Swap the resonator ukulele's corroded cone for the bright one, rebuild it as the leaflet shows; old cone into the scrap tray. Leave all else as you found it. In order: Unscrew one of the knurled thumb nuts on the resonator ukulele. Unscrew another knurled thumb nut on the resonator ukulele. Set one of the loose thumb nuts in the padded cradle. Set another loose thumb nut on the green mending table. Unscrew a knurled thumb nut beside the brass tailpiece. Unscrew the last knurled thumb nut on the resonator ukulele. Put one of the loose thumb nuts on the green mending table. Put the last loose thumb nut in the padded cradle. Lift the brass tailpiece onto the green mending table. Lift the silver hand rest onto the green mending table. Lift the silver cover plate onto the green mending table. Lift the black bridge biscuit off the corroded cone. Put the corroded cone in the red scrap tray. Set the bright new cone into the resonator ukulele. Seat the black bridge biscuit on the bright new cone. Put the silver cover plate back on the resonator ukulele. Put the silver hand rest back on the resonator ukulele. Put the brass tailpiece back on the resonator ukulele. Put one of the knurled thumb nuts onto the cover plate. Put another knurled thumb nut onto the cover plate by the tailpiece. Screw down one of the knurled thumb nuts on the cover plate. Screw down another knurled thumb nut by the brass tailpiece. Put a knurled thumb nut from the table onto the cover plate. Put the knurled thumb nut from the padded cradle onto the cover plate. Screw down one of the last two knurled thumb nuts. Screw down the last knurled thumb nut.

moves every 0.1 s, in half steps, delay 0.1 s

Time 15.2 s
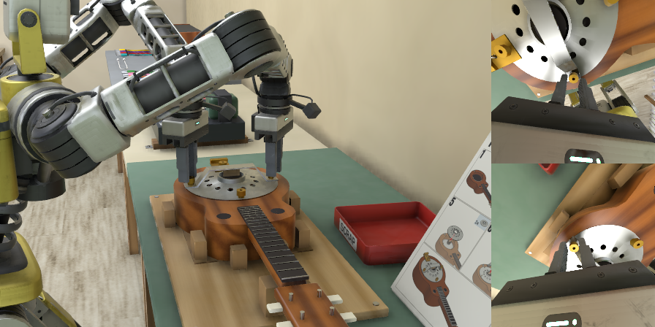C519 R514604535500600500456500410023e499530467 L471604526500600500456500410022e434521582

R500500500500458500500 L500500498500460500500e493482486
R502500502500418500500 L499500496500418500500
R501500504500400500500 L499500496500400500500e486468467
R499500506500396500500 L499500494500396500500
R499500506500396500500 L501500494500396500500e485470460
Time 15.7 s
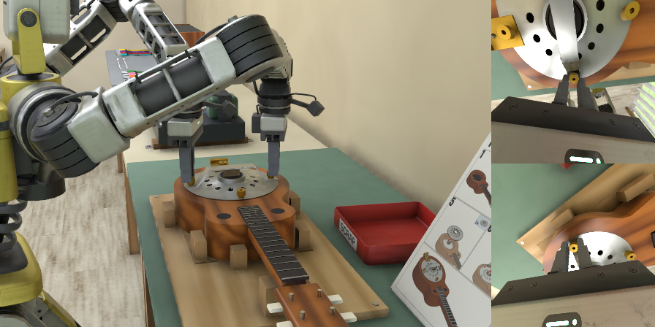C519 R514604536500600500498500400017e501532467 L471604526500600500497500400017e432517578

R497500505500398500500 L501500494500398500500
R497500504500398500500 L503500495500398500500e484474456
R497500504500404500500 L503500496500404500500
R498500502500440500500 L502500498500440500500
R500500500500486500510 L500500500500486500510
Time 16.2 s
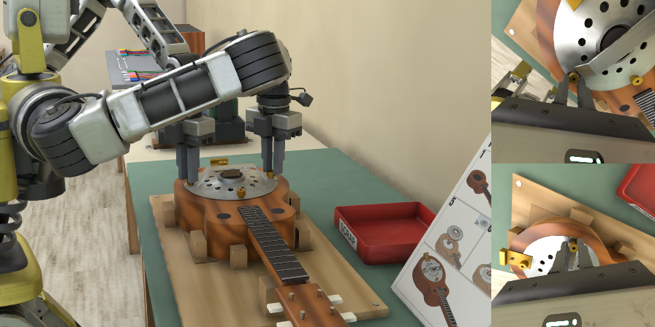C519 R514604537500600500581500441017e503537466 L471604525500600500581500441017e428509567

R500500498500540500506e496488501 L498500502500540500506e505508513
R502500498500584500500 L497500504500584500500
R503500496500600500500 L497500504500602500500e516526542
R505500497500602500500 L497500505500604500500
R501500494500604500500e489478502 L497500504500602500500e515528538
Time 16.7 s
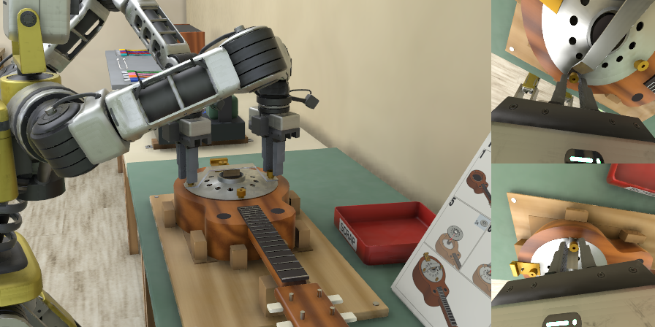C519 R514604537500600500549500413023e502535467 L471604525500600500548500412023e430513572

R501500494500604500500 L501500506500602500500
R499500494500602500500 L501500506500602500500e514530531
R499500496500596500500 L501500504500596500500
R498500498500560500500 L502500502500560500500
R498500500
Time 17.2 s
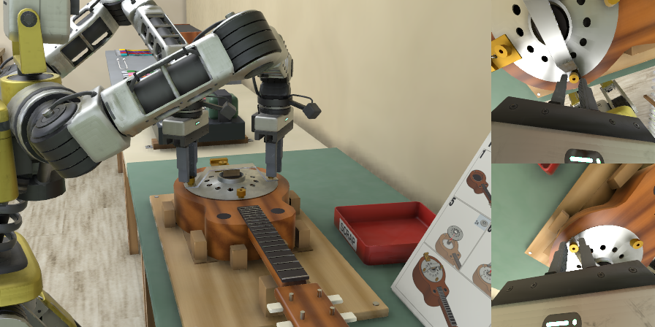C519 R514604535500600500457500410023e499530467 L471604526500600500456500410023e434521582

R500500500500502500500
hold
hold
R500500502500456500477 L498500498500456500477
R501500504500412500500 L497500495500414500500e487470471
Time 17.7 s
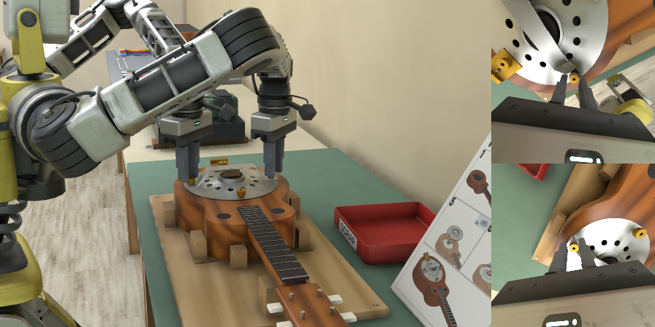C519 R514604535500600500449500414023e499529467 L471604527500600500448500414023e434522583

R501500504500398500500 L499500496502398500500
R501500504500398500500 L499500494502398500500
R499500504500398500500e506514501 L501500494500398500500e484468460
R499500504500398500500 L501500494500396500500
R497500504500396500500 L503500495500396500500
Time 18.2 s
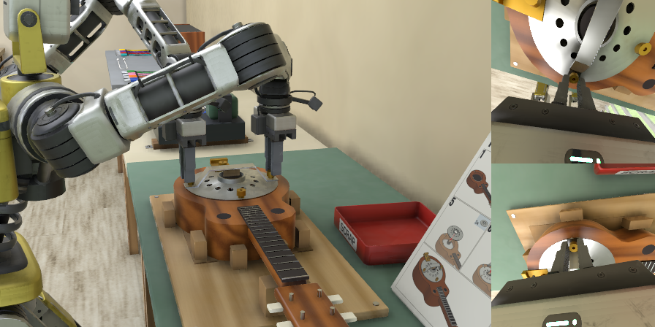C519 R514604536500600500545500411017e501534467 L471604525500600500545500411017e431514574

R497500504500404500500 L503500496500404500500e486476458
R498500502500440500500 L502500498500442500500
R500500502500486500510 L500500498500488500510
R502500500500540500506 L498500502500540500506
R503500496500584500500 L495500503500582500500e514520533
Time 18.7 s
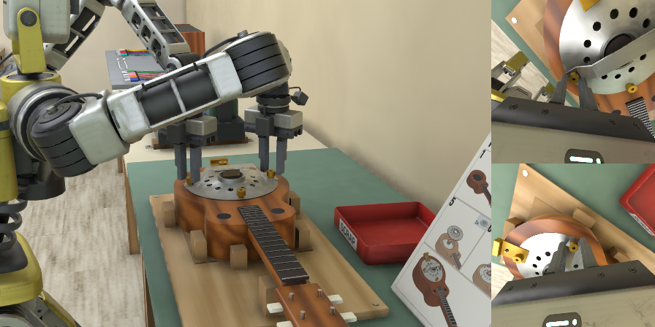C519 R514604537500600500582500443025e503537467 L471604524500600500582500443027e428509566

R503500496500600500500 L497500505500600500500
R501500496500602500500e489480502 L499500504500604500500e516528540
R501500496500604500500 L499500504500604500500
R501500494500604500500 L499500506500604500500
R499500494500602500500 L501502506500602500500e514530531
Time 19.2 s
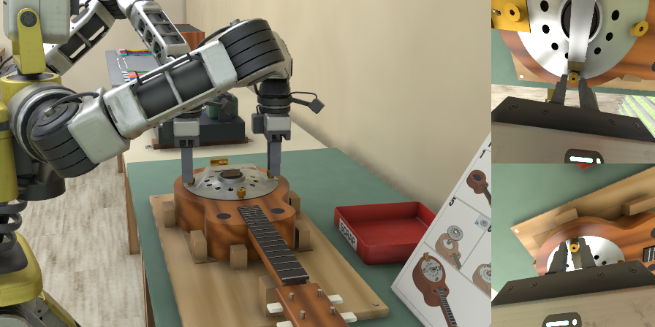C519 R514604536500600500512500401023e501533467 L471604525500600500511500401023e432516577

R499500496500596500500 L501502504500594500500
R498500498500560500500 L502500502500558498500
R500500500500512500477 L500500500500514500477
R500500500500458500500 L498500498500460500500e493484486
R502500502500418500500e506512499 L499500496500416500500
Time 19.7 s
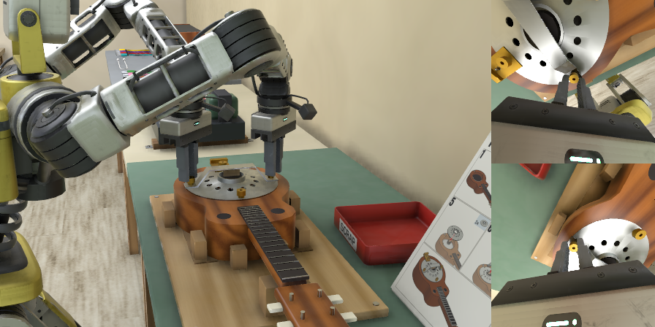C519 R514604535500600500454500411017e499530467 L471604526500600500454500411017e435522583

R501500504500400500500 L499500494500400500500
R501500504500396500500 L501500494500398500500e487470465
R499500504500396500500 L501500494500396500500
R497500504500398500500 L503500495500396500500e484470458
R497500504500398500500 L503500496500398500500
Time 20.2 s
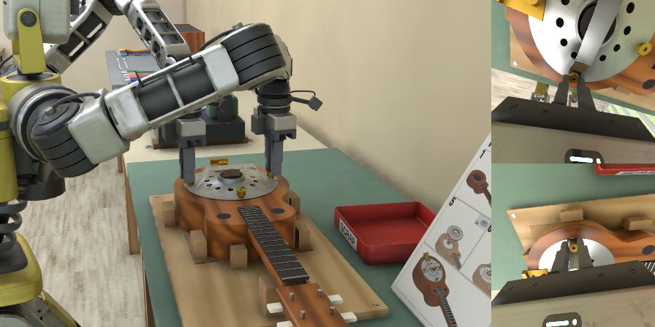C519 R514604536500600500546500411017e502535467 L471604525500600500545500411017e431514574

R497500504500404500500 L503500496500404500500
R498500502500440500500 L502500498500440500500
R500500500500486500510 L500500500500488500510e496496489
R502500498500540500506e495488503 L498500502500542500506
R502500498500582500500 L497500504500584500500
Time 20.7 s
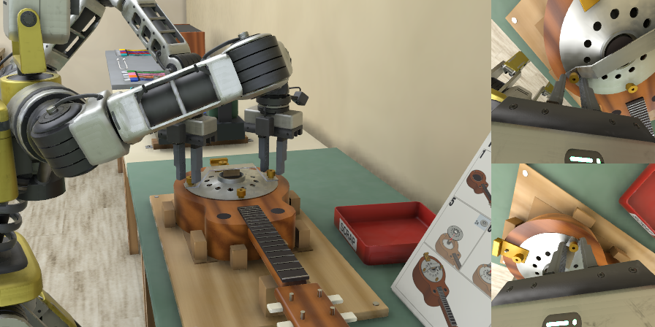C519 R514604537500600500582500443027e503538466 L471604525500600500582500443027e428509567

R502500498500600500500 L497500505500600500500
R503500496500604500500 L497500504500602500500e515528538
R501500494500604500500 L499500504500602500500
R499500494500602500500e489478502 L499500504500602500500e514528533
R499500496500602500500 L501500506500602500500
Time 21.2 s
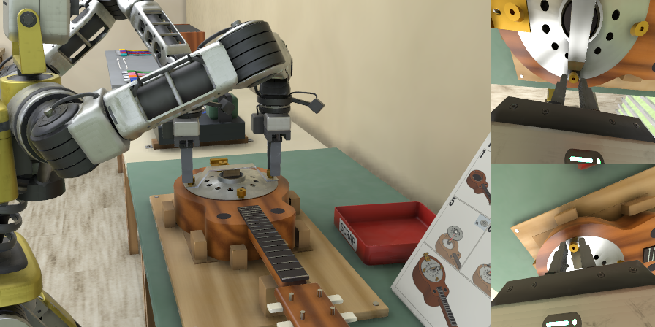C519 R514604536500600500512500401023e501534467 L471604525500600500511500401023e432516577

R499500496500596500500 L501500504500596500500
R499500496500560500500 L502500502500560500500
R500500498500514500477 L502500500500514498477e498498500
R500500502500460502500 L498500498500460500500
R501500504500416502500 L497500495500416500500e489472475
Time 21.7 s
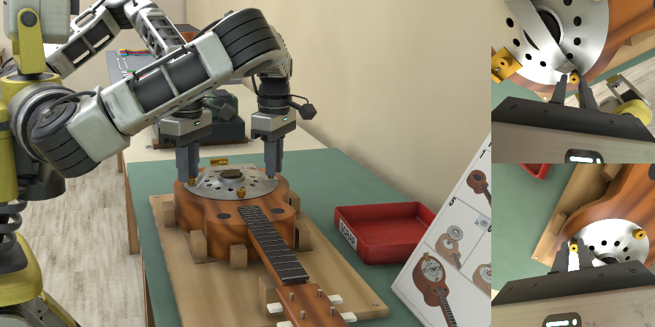C519 R514604535500600500454500411017e499530467 L471604526500600500453500412017e435522583

R501500504500398500500 L499500496500398500500
R499500504500398500500 L499500494500398500500e485468462
R499500504500398500500 L501500494500398500500
R497500504500396500500e506512501 L501500494500396500500e484470458
R497500504500396500500 L501500496500396500500
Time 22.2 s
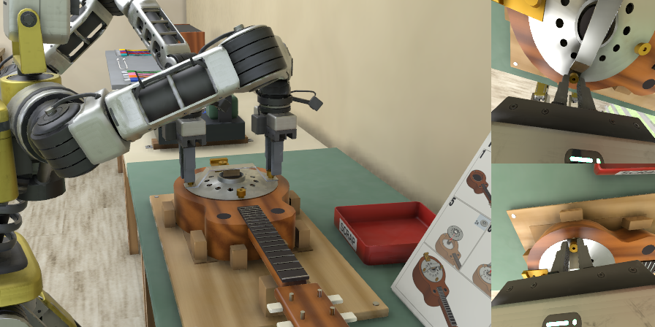C519 R514604536500600500536500407017e502535466 L471604525500600500536500407017e431514575

R495500503500404500500 L503500496500404500500
R498500502500442500500 L502500498500442500500e491486472
R498500500500486500510 L500500498500488500510
R500500498500540500506 L498500500500540500506
R503500496500582500500 L496500501500582500500
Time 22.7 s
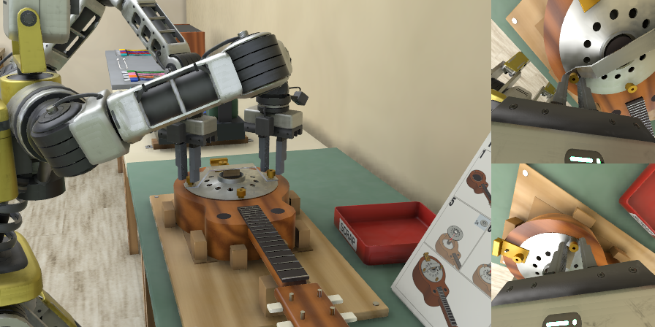C519 R513604537500600500583500443027e503538466 L471604524500600500582500443027e428509567

R505500497500600500500e491480502 L497500505500600500500e515526540
R503500496500604500500 L499500506500604500500
R501498496500604500500 L499500506500604500500
R501500496500602500500 L499500506500602500500e514530533
R499500496500602500500 L501500504500602500500
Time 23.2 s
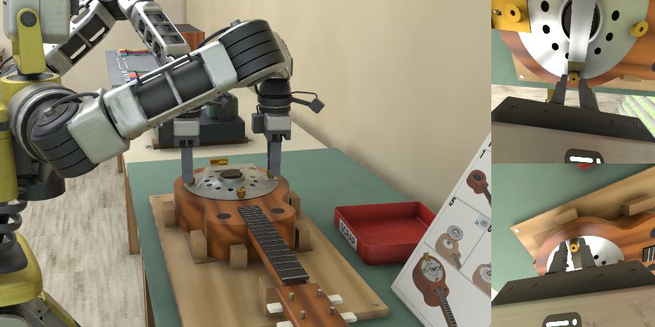C519 R514604536500600500512500401023e501533467 L471604526500600500511500401023e432517578

R499500494500596500500 L501500504500596500500e513528525
R498500498500560500500 L501500504500560500500
R500500500500514500477 L500500500500514500477
R500500502500460500500 L498500498500458500500
R501500504500416500500 L499500496500416500500e489472473
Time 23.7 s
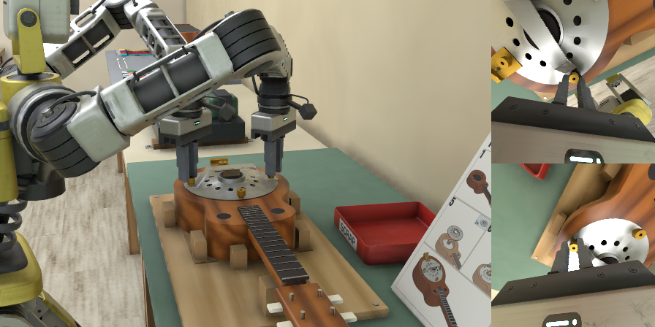C519 R514604535500600500454500411017e499530467 L471604527500600499453499411017e435522583

R501500504500398500500 L499500494502400500500
R499500504500398500500 L501500494502398500500
R499500504500398500500e506514501 L501500494500396500500e483470462
R497500504500396500500 L503500495500396500500
R497500504500396500500 L503500496500398500500e484472456
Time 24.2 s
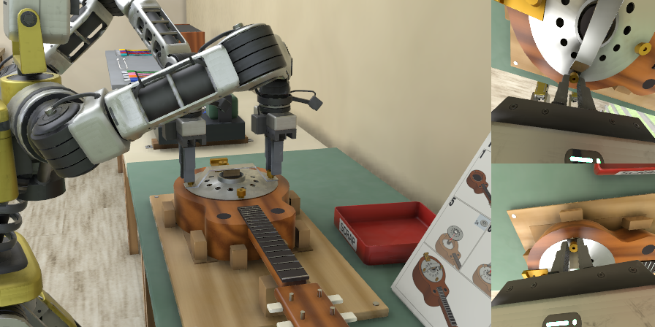C519 R514604536500600500545500411017e502535466 L471604525500600500545500411017e431514575

R495500503500404500500 L503500496500404500500
R498500502500440500500 L502500498502440498500
R500500500500486500510 L500502500502488500510
R500500498500542500506 L498500502500542500506
R503500496500584500500 L497500504500584500500e511520535
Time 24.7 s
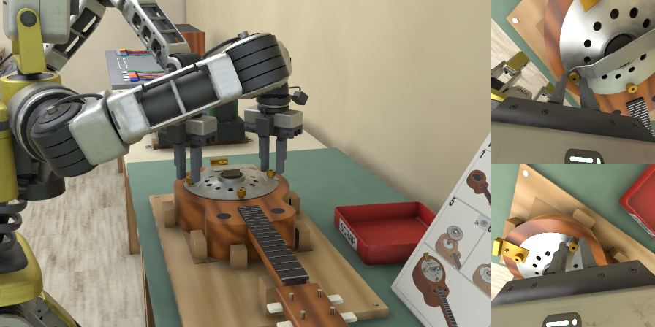C519 R514604537500600501582500443027e503538466 L471604525500600500582500443027e428510567

R503500496500600502500e491480504 L497500504500600500500
R503500496500602502500 L497500504500602500500
R503500496500602500500 L499500506500602500500e515528540
R501500496500604500500 L499502506500604500500
R499500494500604500500 L501500504500604500500e514530531
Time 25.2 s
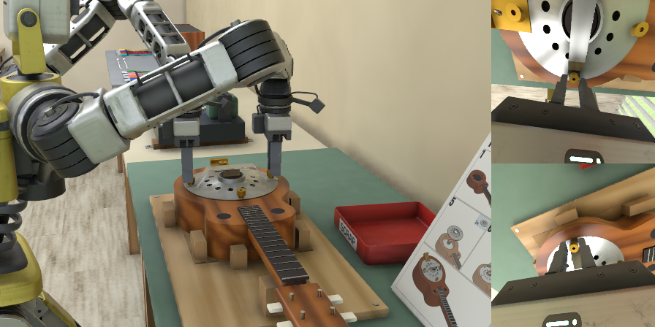C519 R514604536500600500512500401023e501533467 L471604526500600500512500401023e432517577

R499500494498596500500 L501500504500596500500
R498500498500558500500 L502500502500558500500
R498500500500520500500 L500500502500520500500
hold
R500500500 L500500500
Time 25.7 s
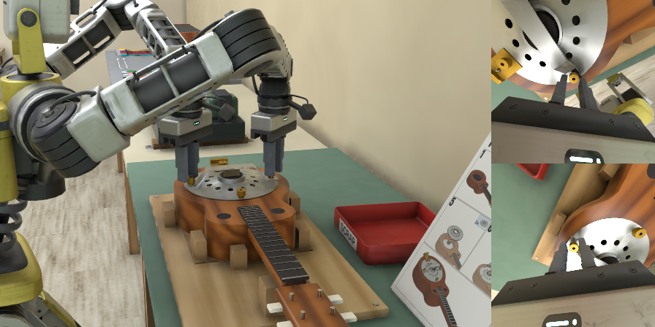C519 R514604535500600500449500414023e499530467 L471604527500600500448500415023e435523583

hold
hold
R500500502500456500477 L500500498500456500477e493484486
R501500504500412500500 L499500496500412500500
R501500504500398500500 L499500494500398500500e486468469
R501500504500398500500 L501500494500398500500
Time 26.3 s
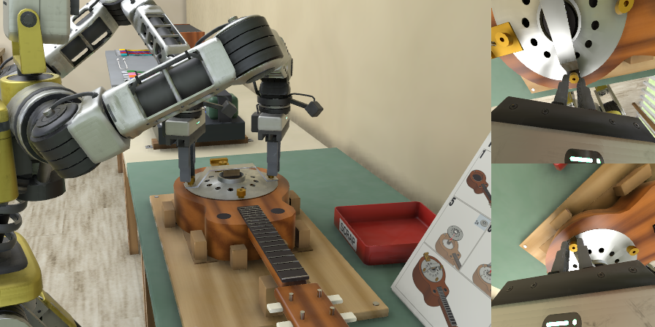C519 R514604536500600500489500401016e500532467 L471604526500600500488500401016e434520581

R499500504500398500500 L501500494500396500500e485468462
R499500506500398500500 L501500494500396500500
R497500505500396500500e504510501 L503500496502398500500
R497500504500404500500 L503500496502404500500
R498500502500440500500 L502500498500440500500e489484471
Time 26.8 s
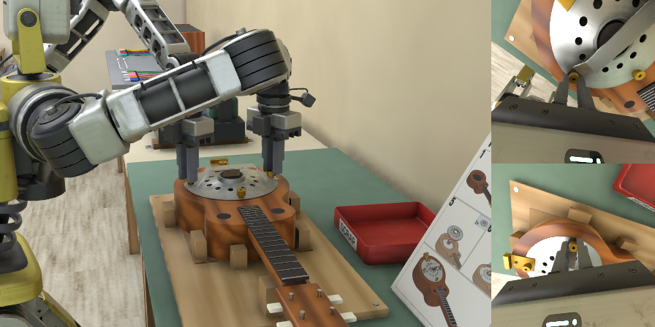C519 R514604537500600500576500435016e502537467 L471604525500600500575500434016e430512571

R500500502500486500510 L500500500500488500510
R502500500500540500507 L498500502500542500507
R502500498502582500500 L497500504500582500500
R503500496500600500500 L497500504500600500500e515526540
R503500495500604500500 L497500504500604500500
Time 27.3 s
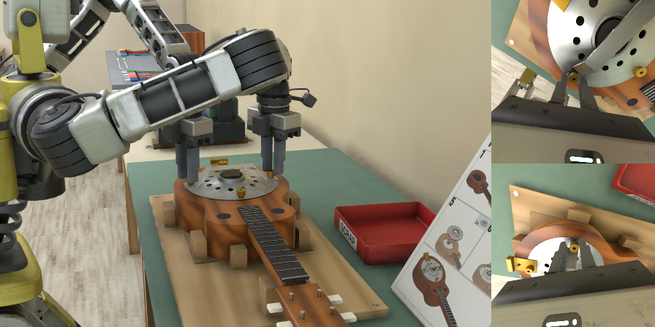C519 R514604537500600500558500418023e502536466 L471604525500600500557500418023e430512572

R501498494500604500500e490478500 L499500506500602500500e513528537
R501500494500604500500 L501500506500602500500
R499500496500602500500 L501500504500604500500e514530531
R499500496500596500500 L501500504500596500500
R498500498500560500500 L499500504500558500500
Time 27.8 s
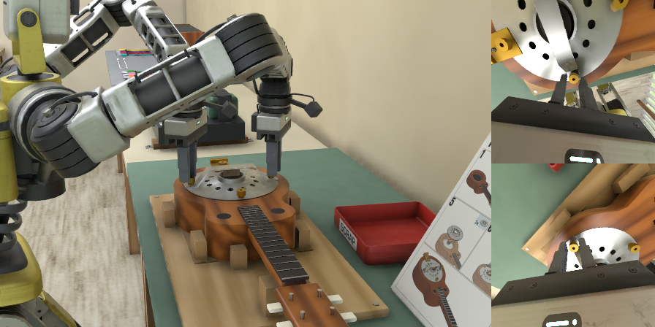C519 R514604535500600500473500404023e500531467 L471604526500600500472500404023e434520581

R500500498500512500477 L500500502500512500477
R500500500500458500500 L500500498500460500500e493484486
R501500504500418500500 L499500494500418500500
R501500504500400500500 L501500494500400500500
R499500506500396500500 L501500494500396500500e485466464
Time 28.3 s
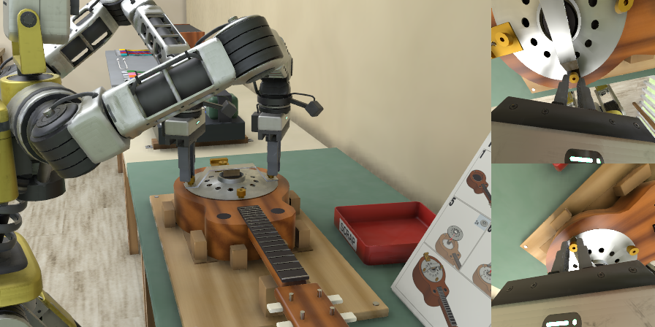C519 R514604536500600500488500401016e500532467 L470604526500600500487500401016e434520581

R499500506500396500500 L503500495500396500500
R497500505500398500500e506512501 L503500495502396500500
R497500504500398500500 L505500497502396500500
R495500503500404500500 L505500497500404498500e482474458
R498500502500440500500 L502500498500442498500
